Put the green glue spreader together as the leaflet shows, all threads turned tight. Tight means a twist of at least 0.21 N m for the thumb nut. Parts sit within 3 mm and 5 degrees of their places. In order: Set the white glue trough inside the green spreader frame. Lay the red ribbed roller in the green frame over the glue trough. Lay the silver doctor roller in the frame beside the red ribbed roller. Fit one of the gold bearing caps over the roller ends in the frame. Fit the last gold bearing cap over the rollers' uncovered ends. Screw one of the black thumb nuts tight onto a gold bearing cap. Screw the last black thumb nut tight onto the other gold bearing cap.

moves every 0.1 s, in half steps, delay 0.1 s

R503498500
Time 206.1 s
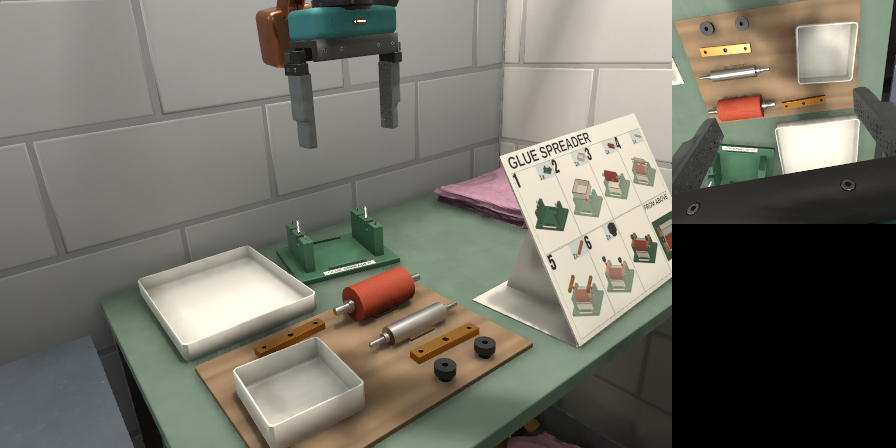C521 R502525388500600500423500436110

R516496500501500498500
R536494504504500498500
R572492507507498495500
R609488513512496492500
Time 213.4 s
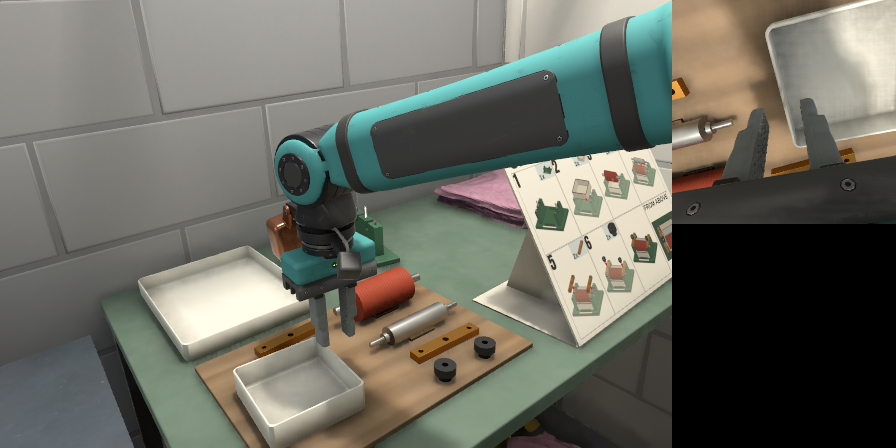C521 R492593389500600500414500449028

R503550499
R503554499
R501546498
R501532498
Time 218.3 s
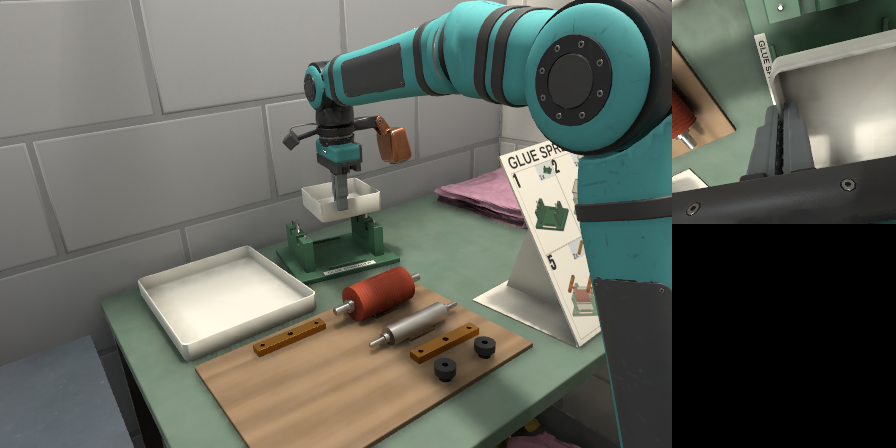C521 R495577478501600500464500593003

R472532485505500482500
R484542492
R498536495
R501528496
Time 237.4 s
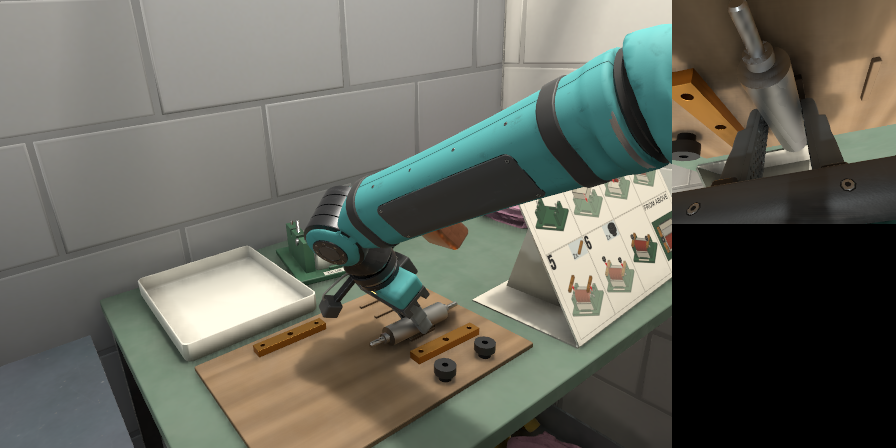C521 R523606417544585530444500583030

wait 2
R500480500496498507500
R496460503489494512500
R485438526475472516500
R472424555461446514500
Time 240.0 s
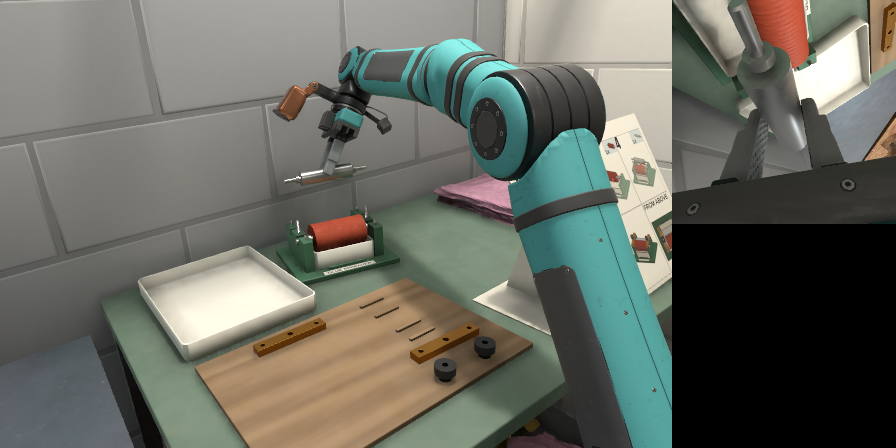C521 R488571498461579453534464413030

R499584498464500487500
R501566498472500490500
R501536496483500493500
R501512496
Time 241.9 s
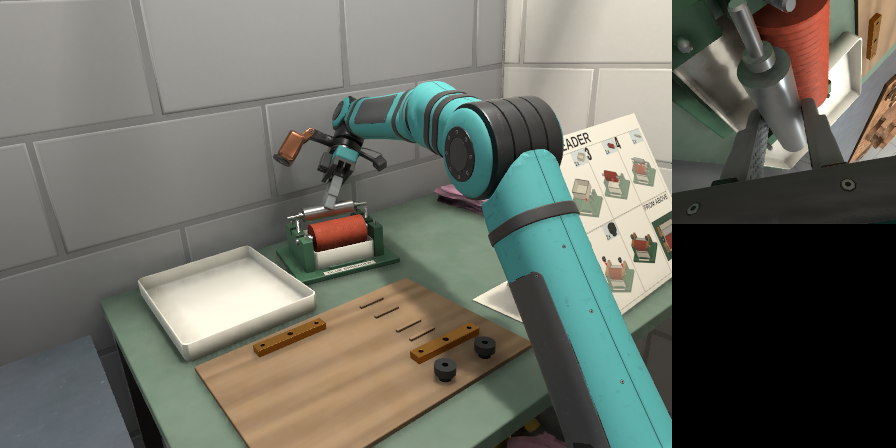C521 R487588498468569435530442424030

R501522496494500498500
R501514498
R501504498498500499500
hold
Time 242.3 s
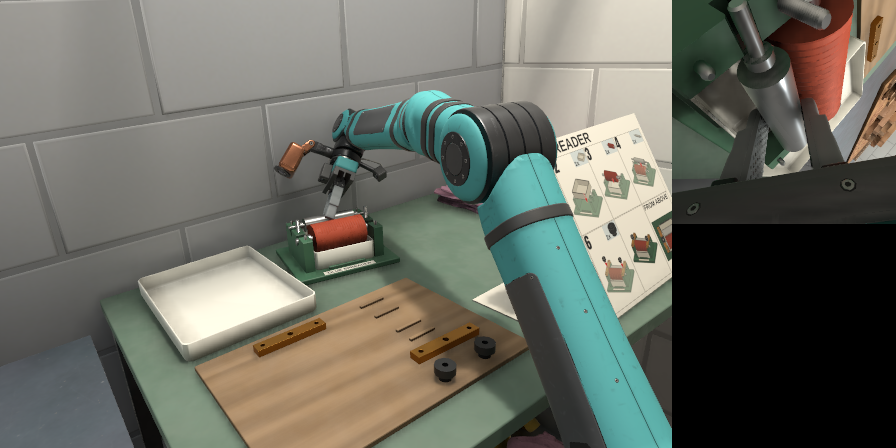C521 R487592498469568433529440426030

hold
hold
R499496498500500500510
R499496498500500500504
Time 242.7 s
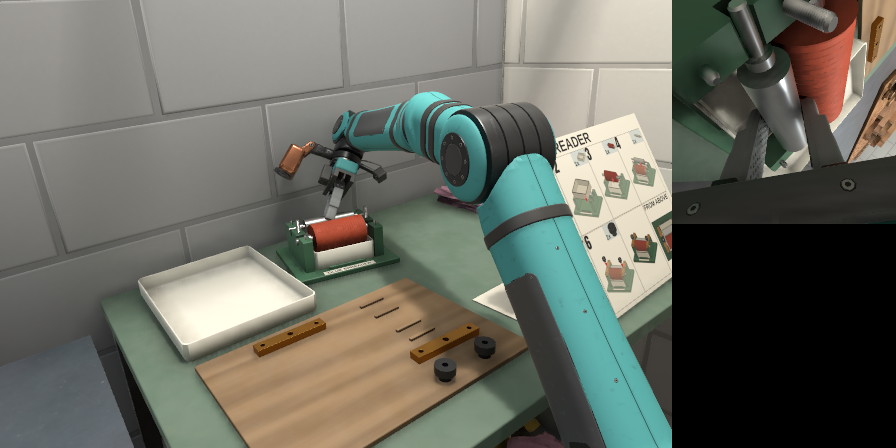C521 R487592498469567433529439426031

R498498499
R499498498
R501498498
hold
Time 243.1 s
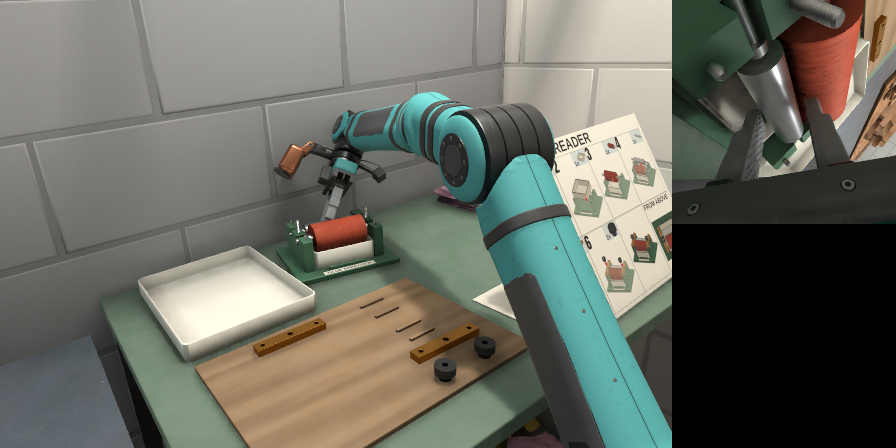C521 R487593498469568433529440425034

R501496498501500498500
R503488503505500497500
R506468508517500492503
R507440510531500486500
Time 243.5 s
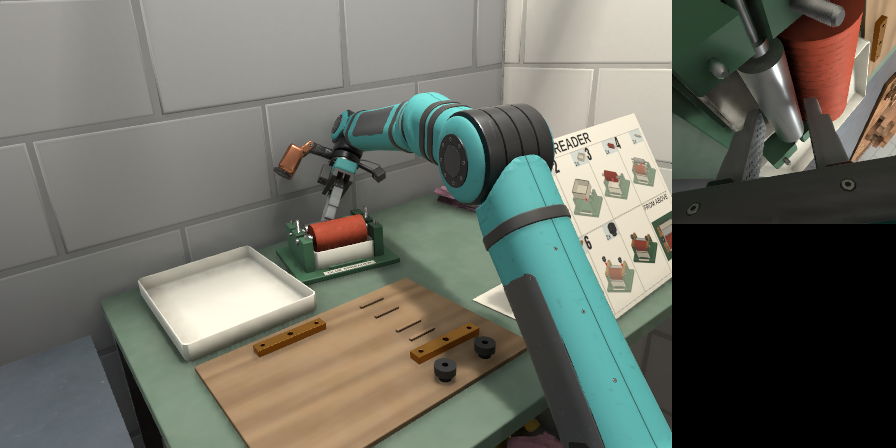C521 R488591499470570436528442423037

R502428486544498483497
R490436442547494485500
R479462395543488491500
R473488367533486497500
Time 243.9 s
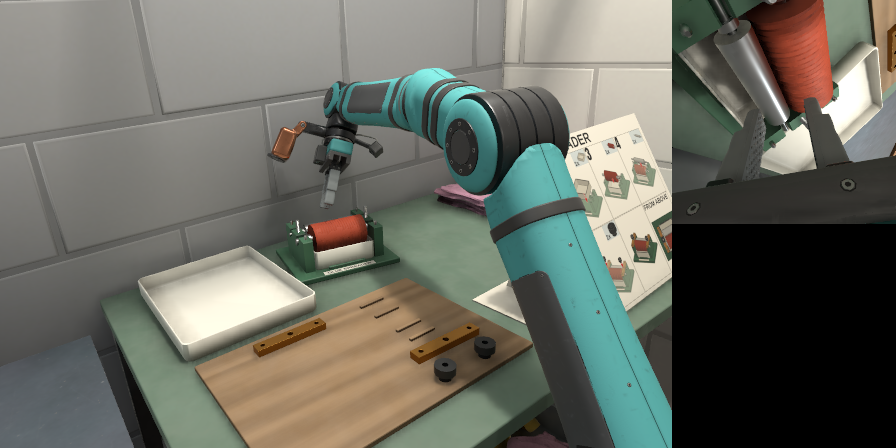C521 R487581494478586454525459412034

R471506357527484500500
R470512356524484502500
R467512353524482503500
R467510351522484503500
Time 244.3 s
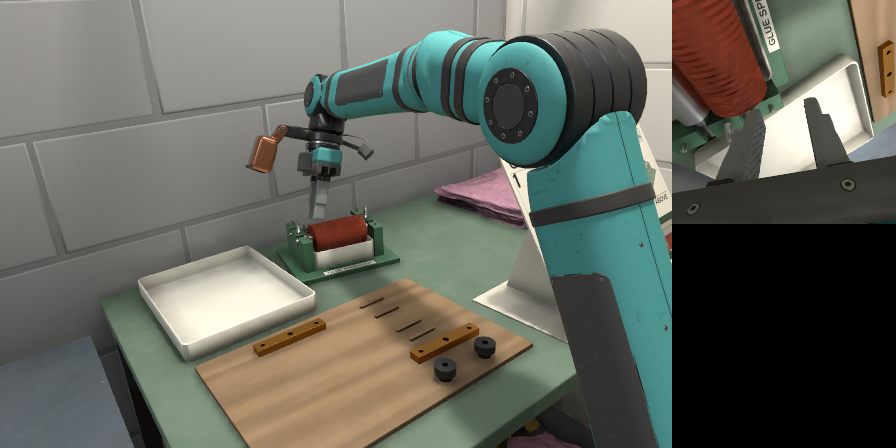C521 R481583466482593469536477410034

R469510352521484501500
R470510352522484500500
R469510352522482500500
R468512353522482501500
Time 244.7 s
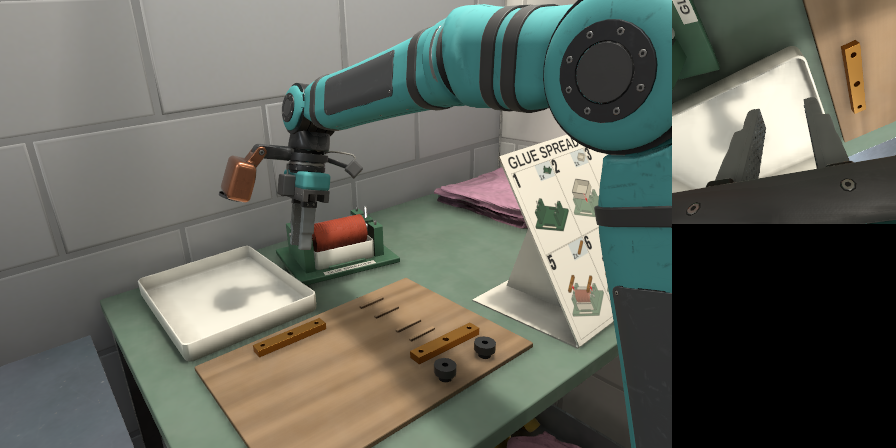C521 R475585439485597480545489411034

R470520362520484500500
R475538377518486500500
R482548408513490500500
R490548446507494500500
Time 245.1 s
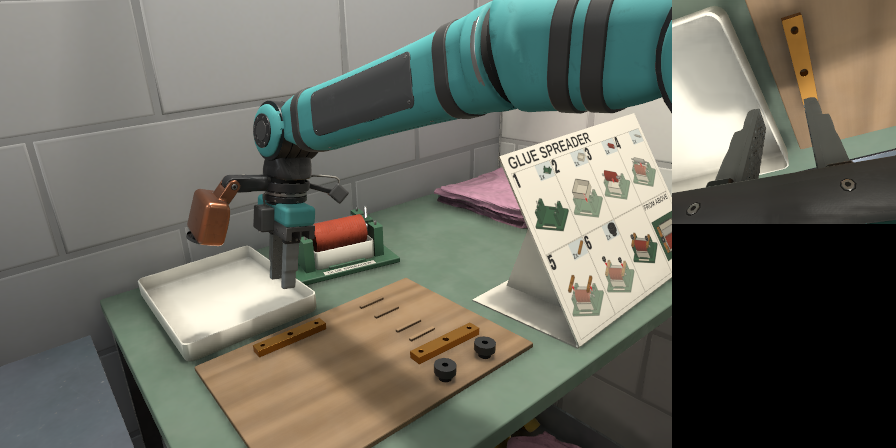C521 R470591416486599491553499415034

R497536477
hold
hold
hold
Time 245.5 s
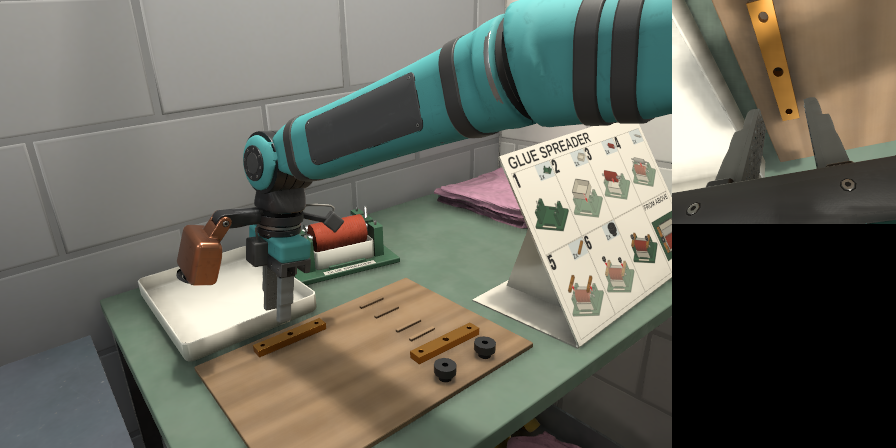C521 R469596414487599492554500416034

hold
hold
R502498501
hold
hold
R503498499
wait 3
R503514499
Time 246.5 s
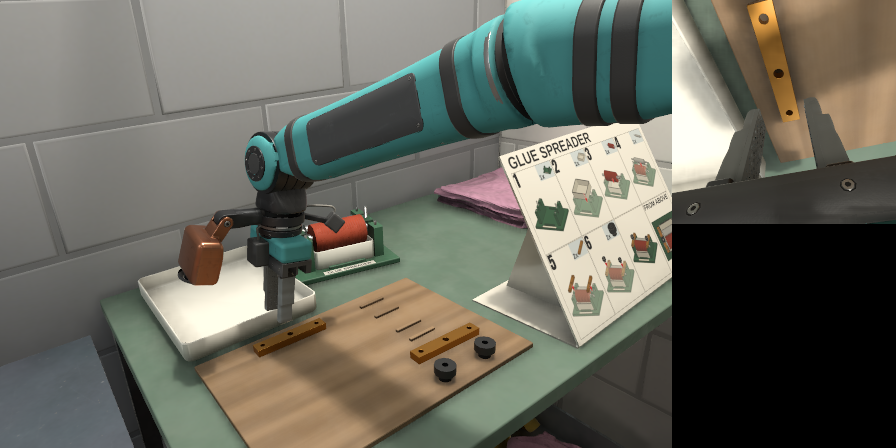C521 R469596414487599491554500416034

R503530499
R503548499
R501552498
R501546498
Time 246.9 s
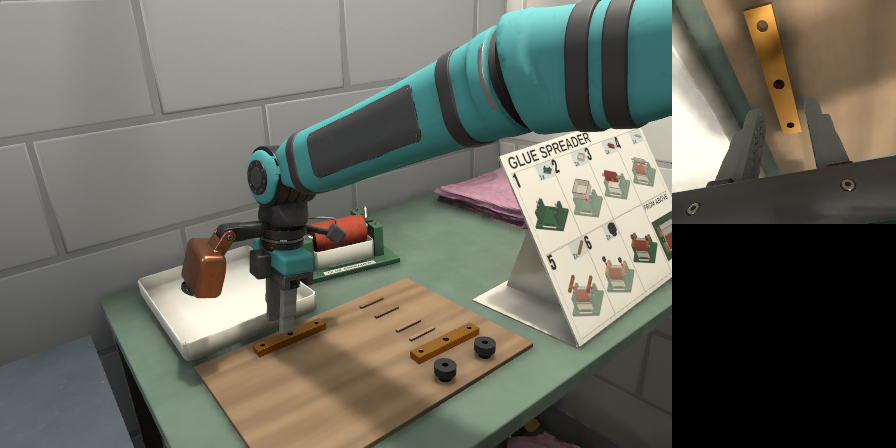C521 R470604414487599491554500416034

R501532498
R503516499
hold
hold
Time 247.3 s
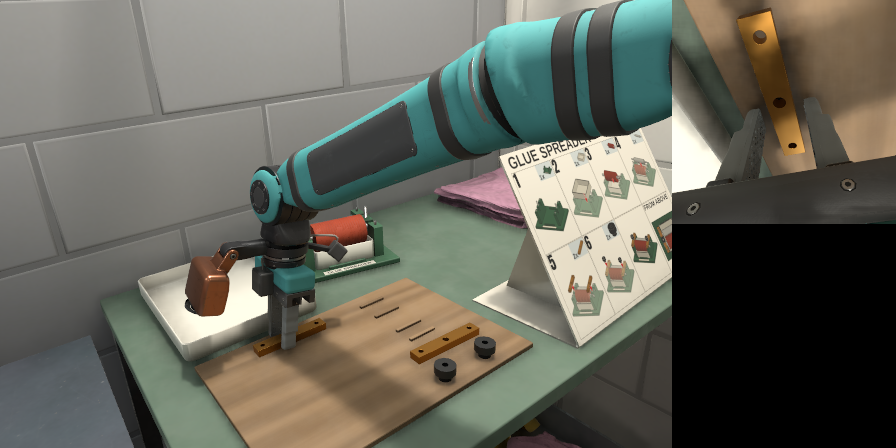C521 R470608414487599491554500416034

hold
R501498498500500500466
hold
hold
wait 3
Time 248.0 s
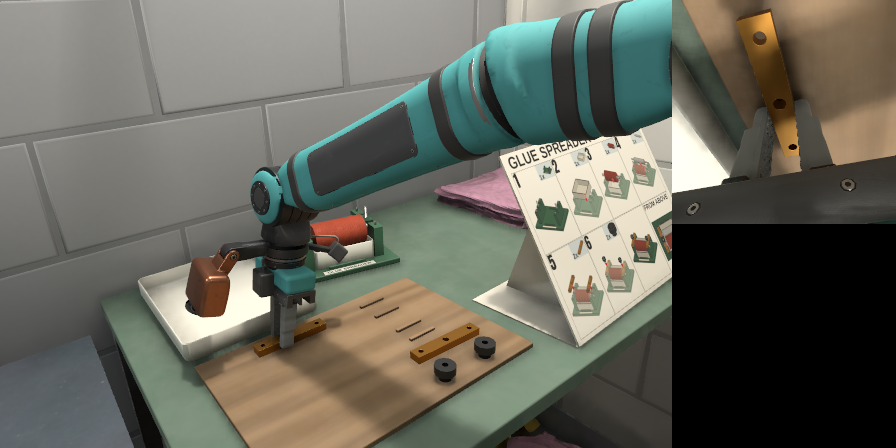C521 R470608414487599491554500416020

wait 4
R502478501501500498500
R502454501502500497500
R504416509505506491500
R504388524506516490500
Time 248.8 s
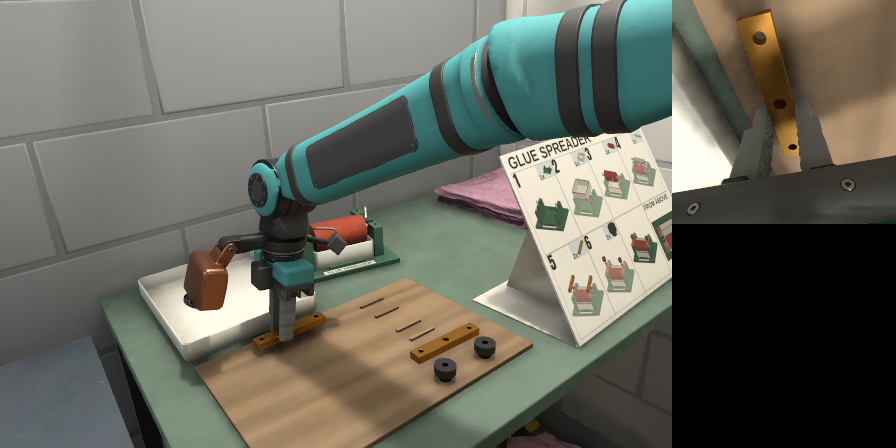C521 R470602414489599493553500415020

R505386561507540488500
R504404599508566491500
R503434635507590495500
R503458654507604498500
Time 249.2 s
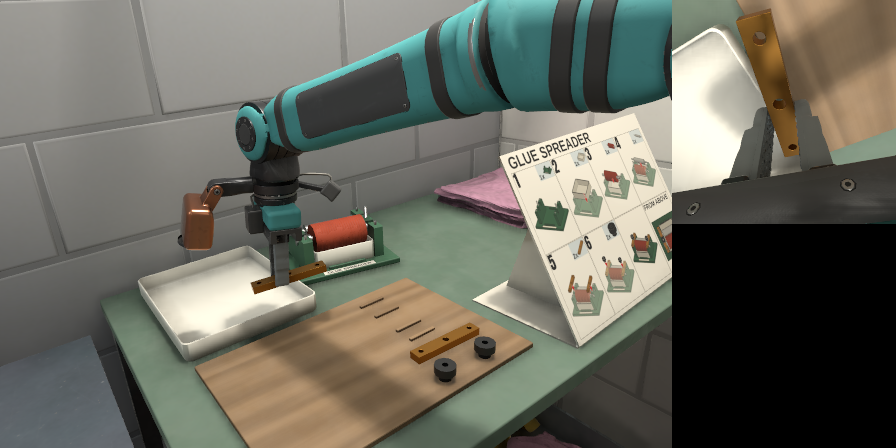C521 R470583433494600500512501401020

R505470664506610501500
R504476666506610504500
R503476665507612507500
R504476666507612508500
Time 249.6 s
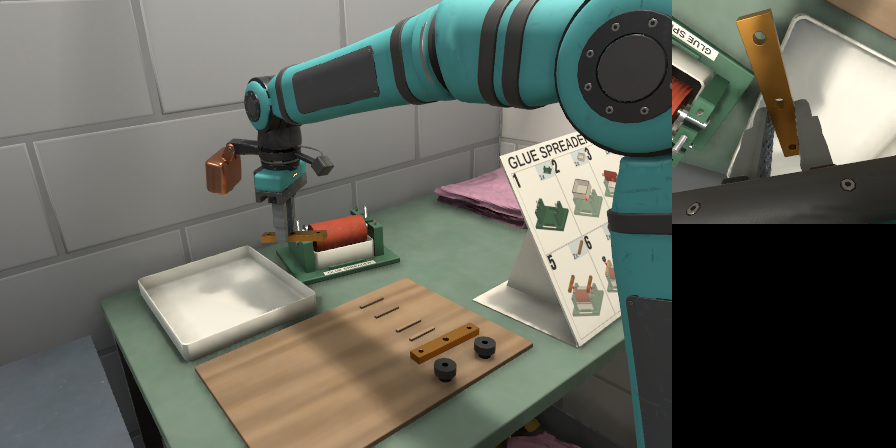C521 R471579464494600507445503417020

R505478665508610510500
R504486652506602511500
R502504609505574510500
R502520562504542505500
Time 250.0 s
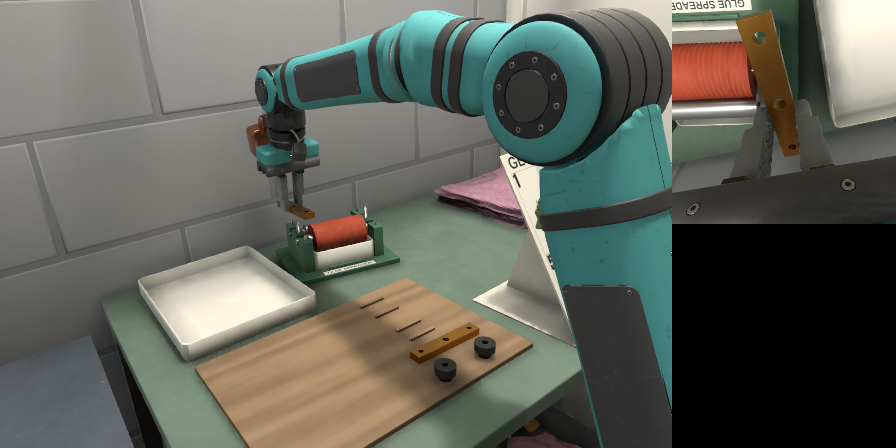C521 R471578488494599513408500460020

R499520522504516502500
hold
hold
hold
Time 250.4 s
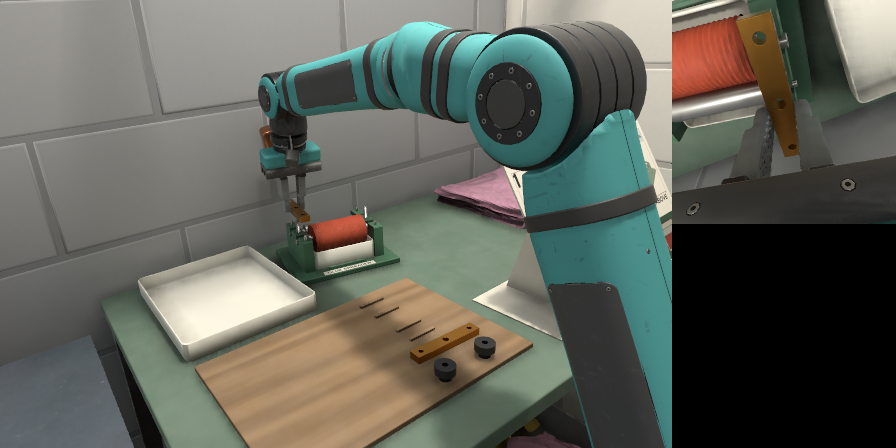C521 R471581490494599515407500464020

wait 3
R499496496
hold
hold
R501496498
hold
hold
R501502498
R501508498
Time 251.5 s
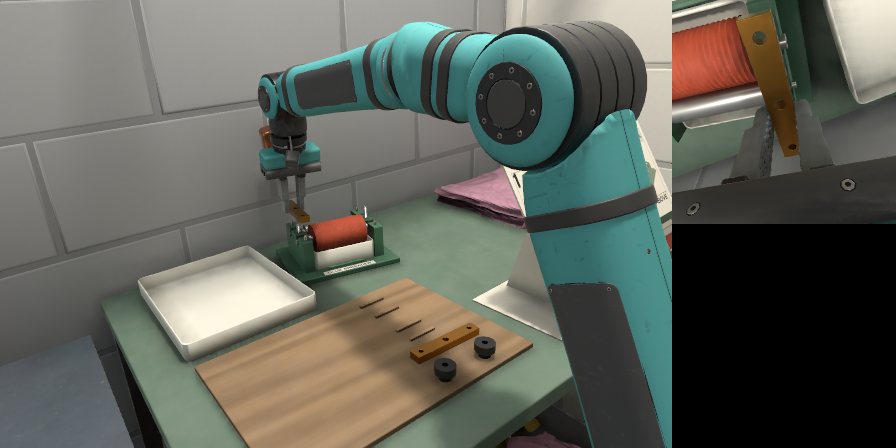C521 R471581490494599515407500464020

R501518498
R501524498
R501528496
R501528496500502500500
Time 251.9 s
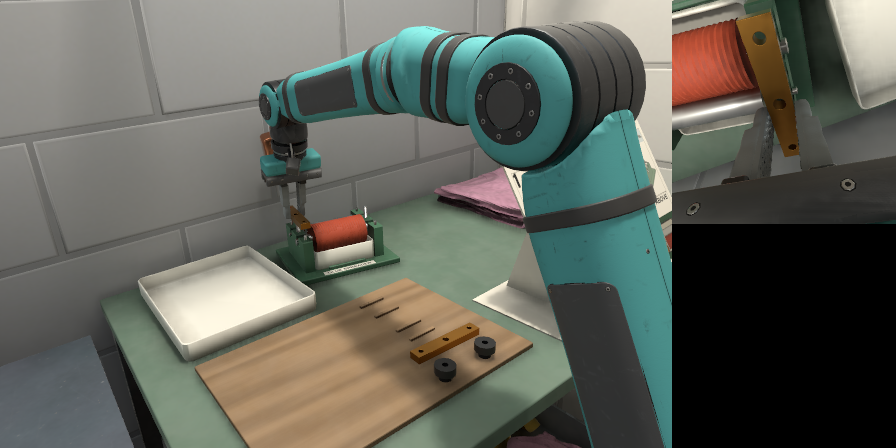C521 R471586490494599514407500464020

R501524498
R501520498
R501514498
R501508498
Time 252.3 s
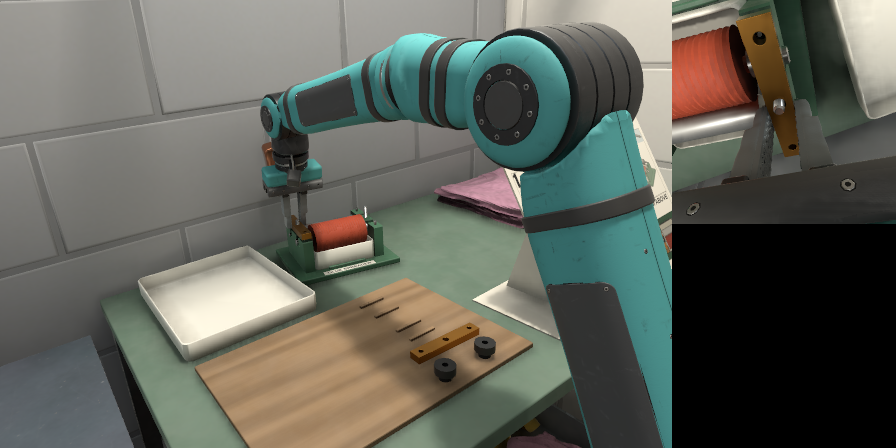C521 R471590490494599515407500464020

R501502498
hold
hold
R501500498500500500511
hold
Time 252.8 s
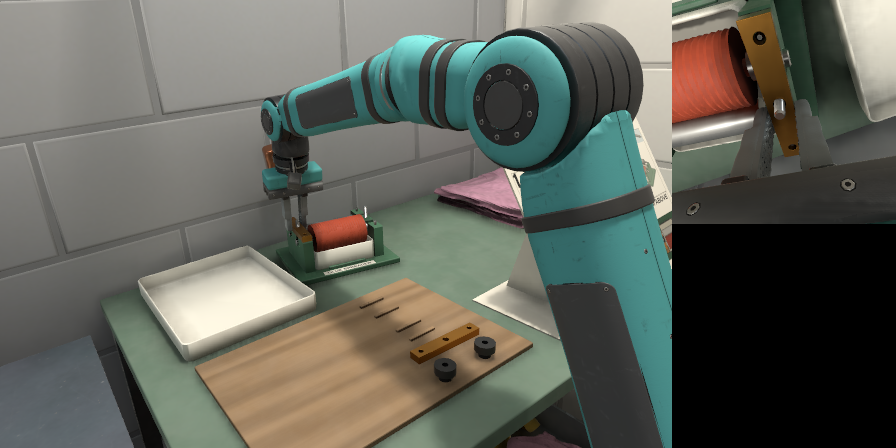C521 R471591490495599515407500464030

hold
hold
R501488498
R501472496498500499500
R511454481495490496503
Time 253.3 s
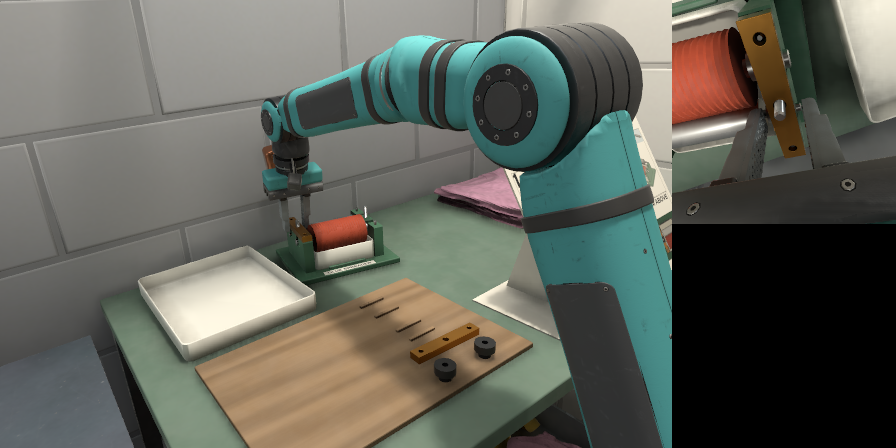C521 R471589490495599514407500464031

R529442453494474494500
R551450421495456492500
R569474395495442491500
R579500381496432491500
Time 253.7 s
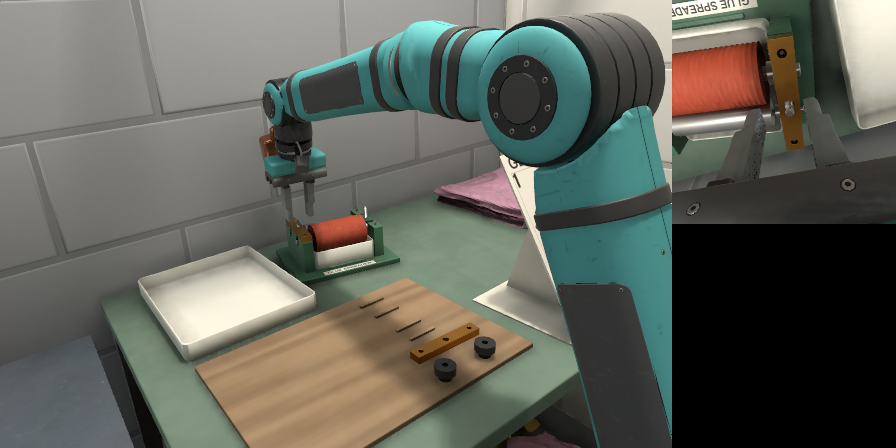C521 R479582478497599510417503444034

R582512377496428492500
R581514375498428493500
R582514374497428494500
R582514375498428494500
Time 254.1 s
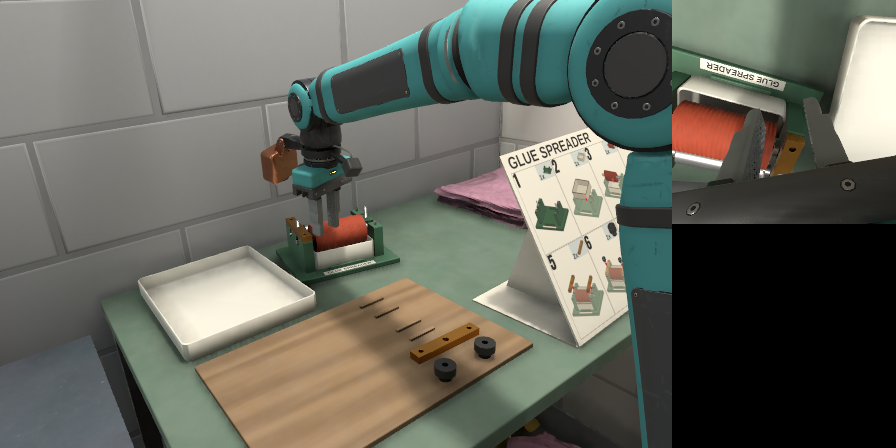C521 R492584459497600507446505416034

R583514376496428493500
R582514376495428493500
R582514376494428495500
R582514374495428495500
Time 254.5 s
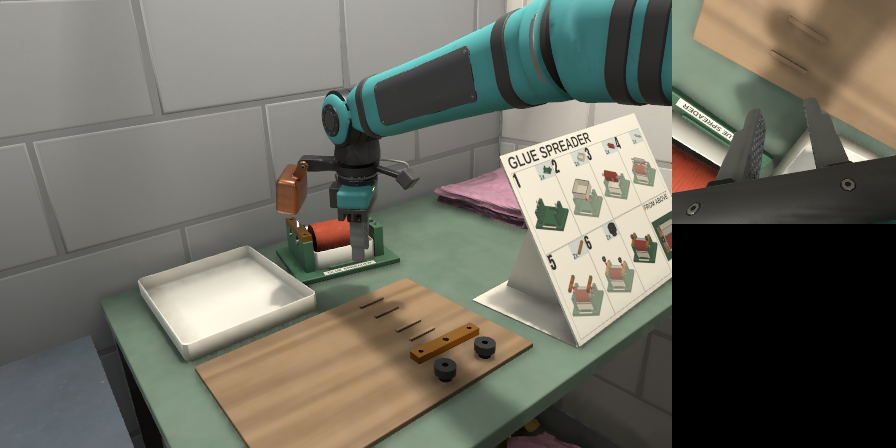C521 R509587433498600504495504400034

R581514374496428496500
R580516377496430496500
R578520382494432497500
R562528404495446496500
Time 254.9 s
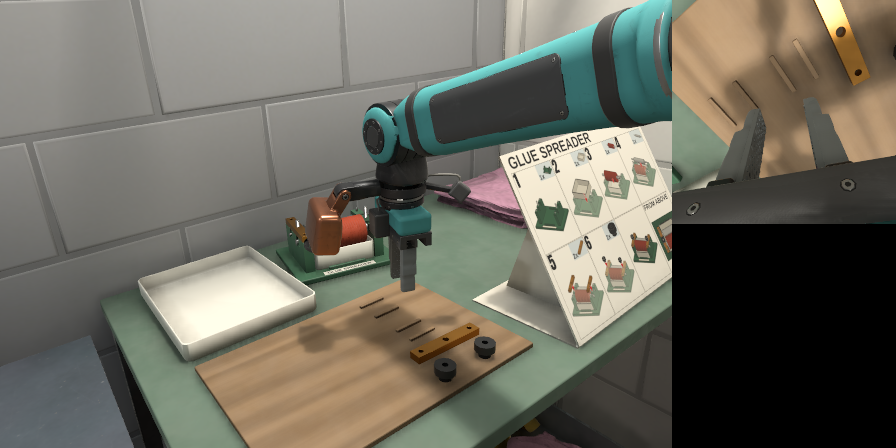C521 R521590414499600502534502406034

R538532440496466498500
R516530474
R506518494498496499500
hold
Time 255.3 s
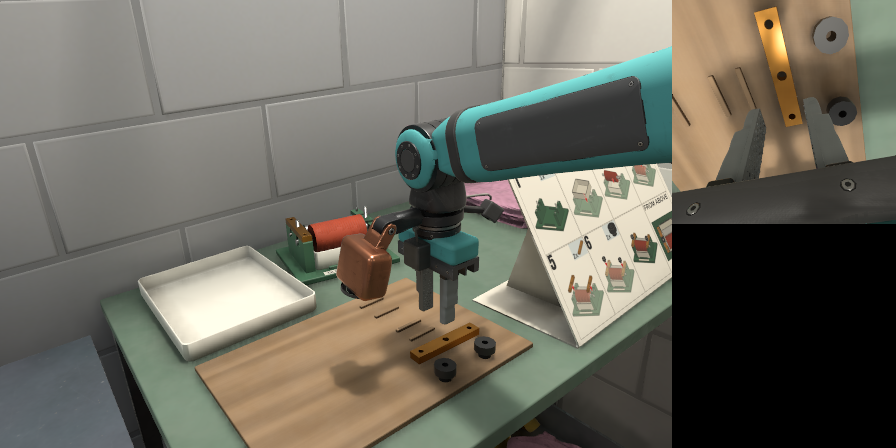C521 R528596404500600500553500415034

hold
R501496498
hold
hold
R501514498
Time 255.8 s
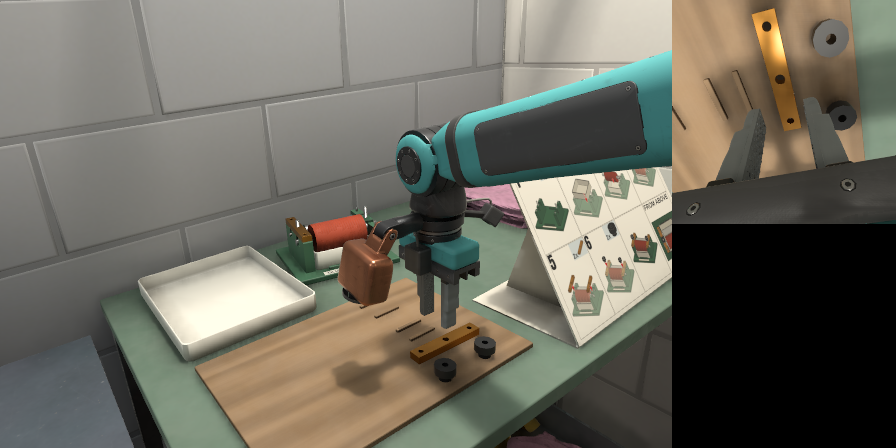C521 R528596404500600500553500415034

R501530498
R499548497
R499552497
R501546498
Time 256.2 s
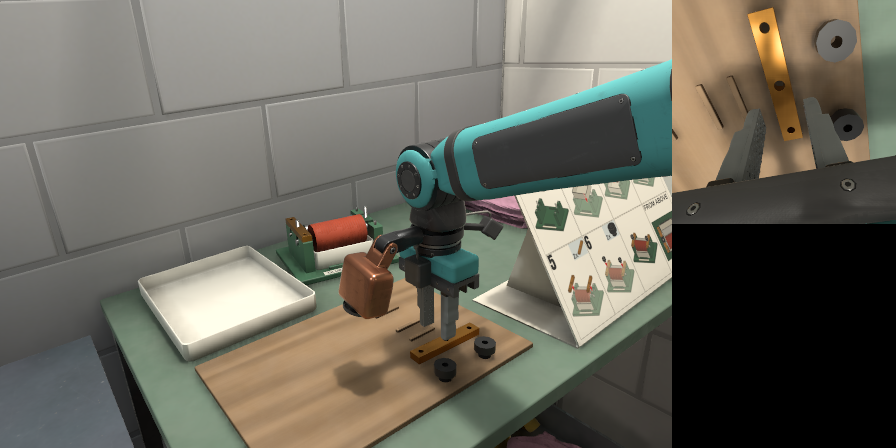C521 R528604403500600500553500415034

R501532498
R501516498
hold
hold
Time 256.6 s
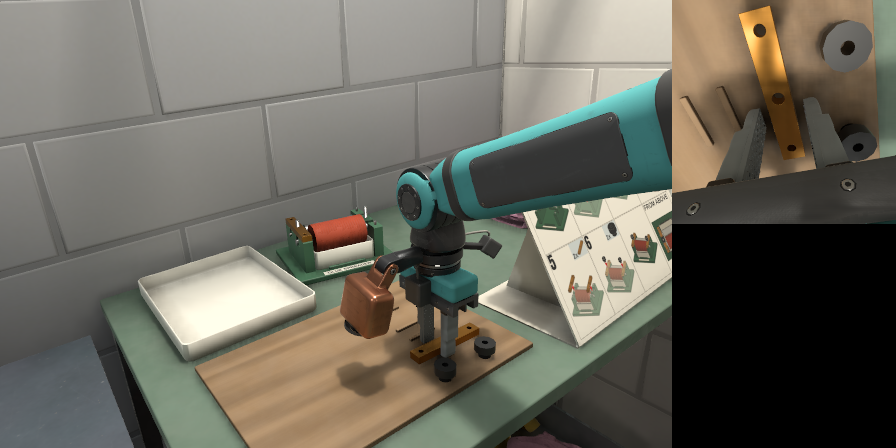C521 R528608403500600500553500415034

R501498498500500500466
hold
hold
hold
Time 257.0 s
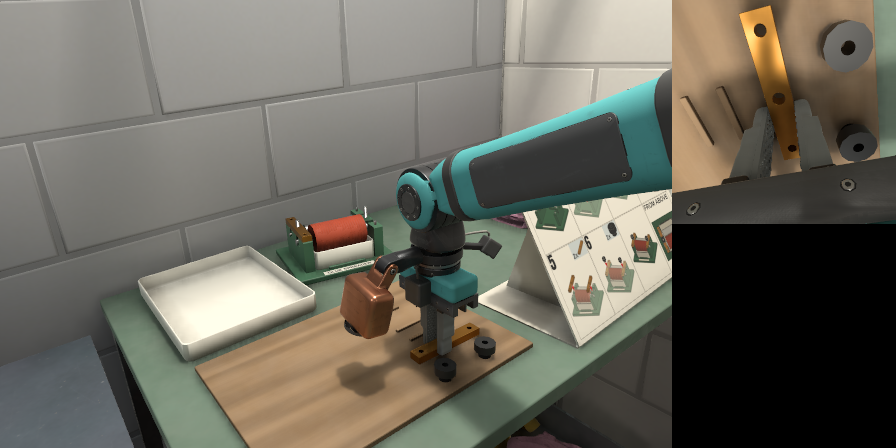C521 R528608403500600500553500415020

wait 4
R503498499
hold
hold
hold
R500482500
R499464506500504500500
R492446540502520501500
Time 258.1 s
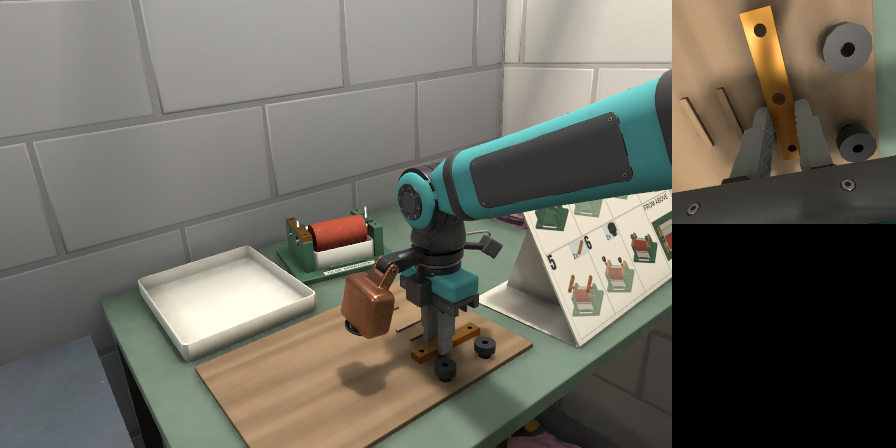C521 R528606404500600500552500415020

R485438578500540500500
R477444613500556500500
R473454631500564500500
R472460637502568501500
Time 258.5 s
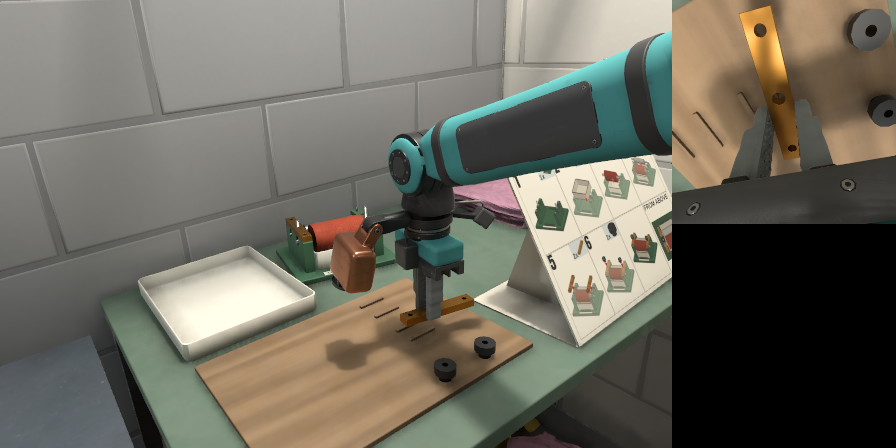C521 R524596421500600499524499403020

R471462637502570500500
R472462637502570500500
R472462638502570500500
R471462639502570498500
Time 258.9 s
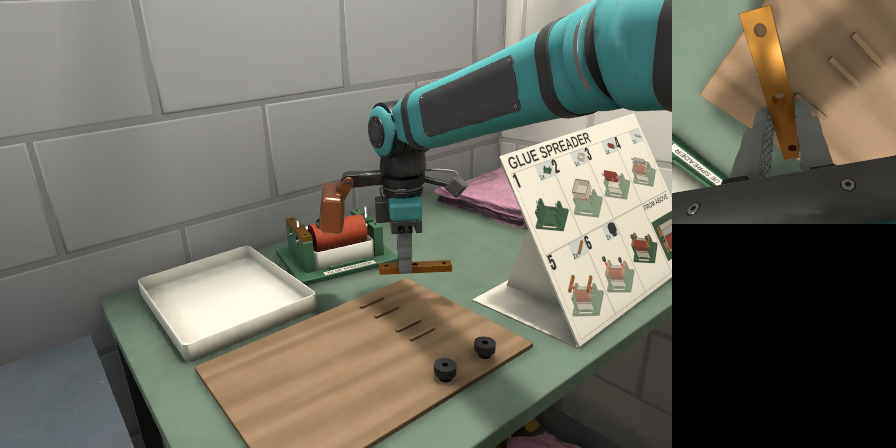C521 R520591444499600499485499401020

R471462637500570498500
R470462638500568500500
R470462637502568499500
R470462637502570499500
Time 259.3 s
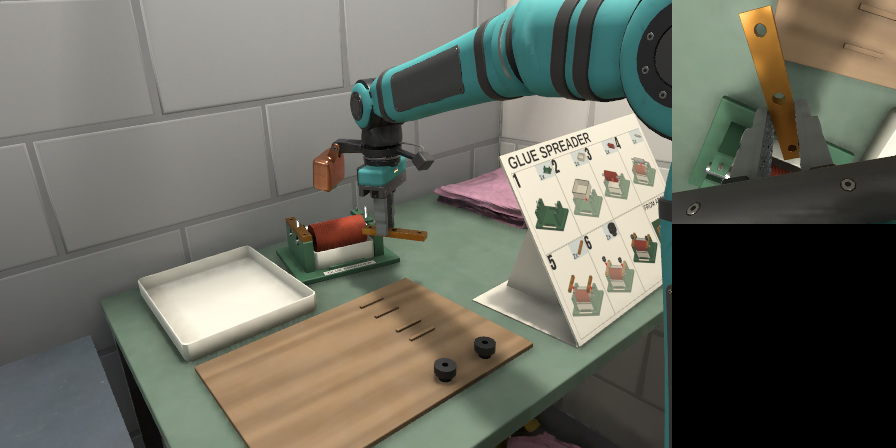C521 R514583472500600499440499420020

R470462636502570499500
R471466635501568499500
R473474626503564500500
R479496589502546501500
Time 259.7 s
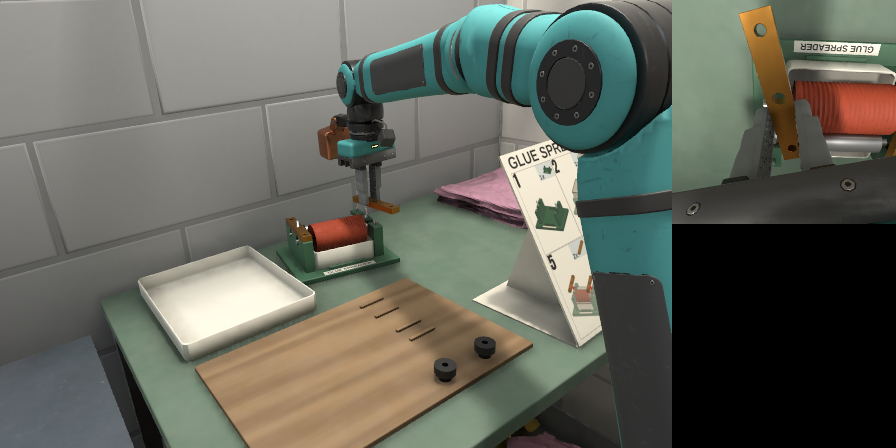C521 R508578497500600499412500453020

R489514546502526501500
R496516514
R500506500
hold
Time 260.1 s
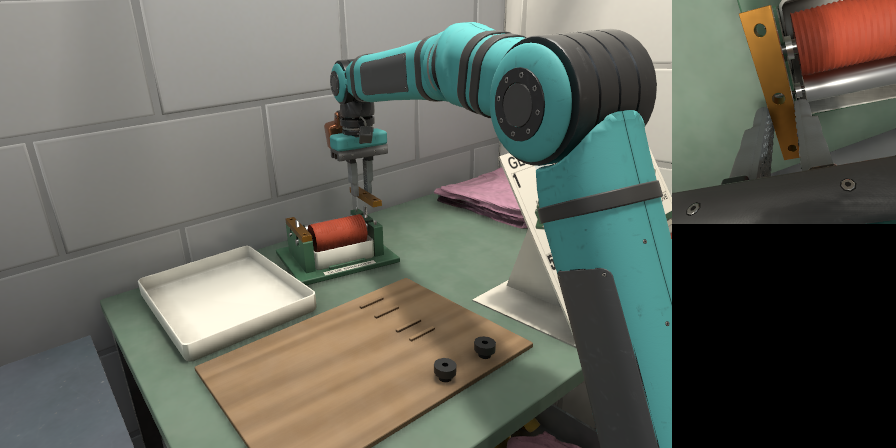C521 R507580504500600500407500464020

hold
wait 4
R498494495
hold
hold
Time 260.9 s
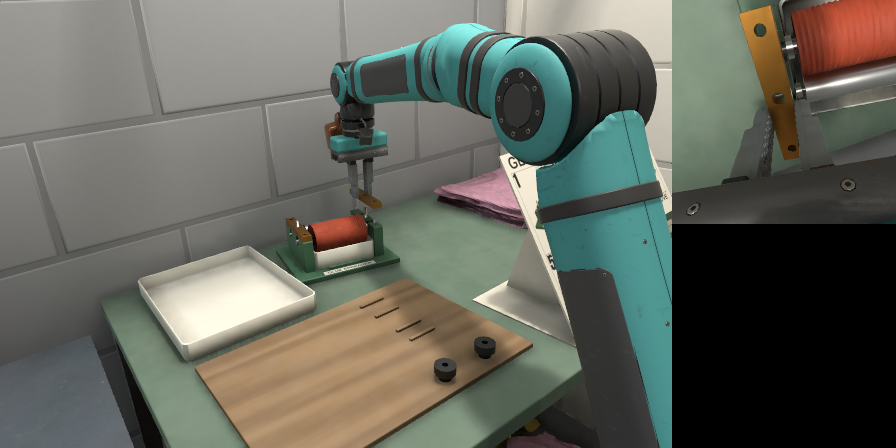C521 R507580504500600500407500464020

R501496498
R501496498
hold
R499498497
R499504497
R501514498
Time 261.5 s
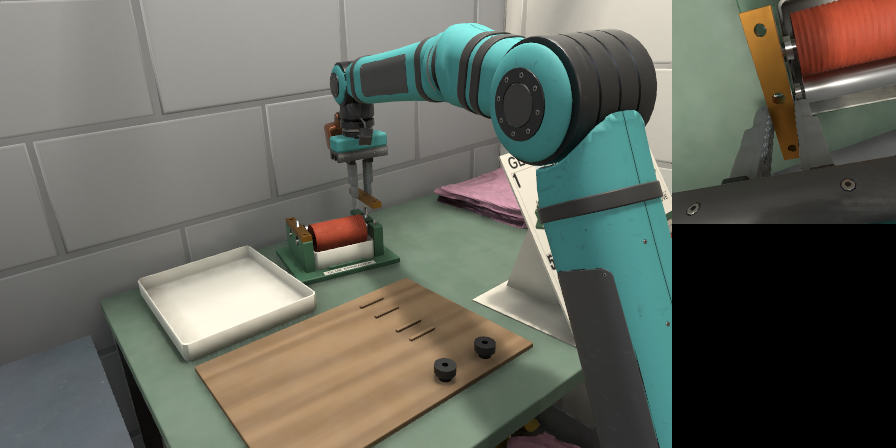C521 R507581504500600500407500464020

R501520498
R501524498
R499526497
R499526497
